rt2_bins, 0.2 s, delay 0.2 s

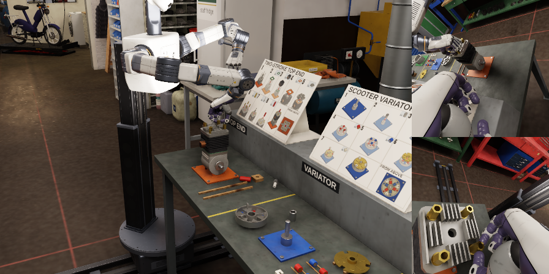R 494 -223 215, 0 2 -100, -99 -15 0, 3, tips 17 34 107, 18 60 109, 7 43 74, -10 40 66, -22 39 60. L 396 154 321, -1 0 -100, -7 100 0, 15, tips 17 -26 106, 17 -68 107, 7 -43 74, -10 -40 66, -22 -40 59. Base. Camera 1137 -1717 787, -40 84 -36, 91 42 -1

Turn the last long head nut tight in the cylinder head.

0 128 128 128 128 128 128 255 129 132 126 129 124 126 128 128 126 128 128 126 129 128 126 128 128 128 128 128 128 216 128 128 128 128 128 128 128 128 128 128 128 128 128 128 128 128 128 128
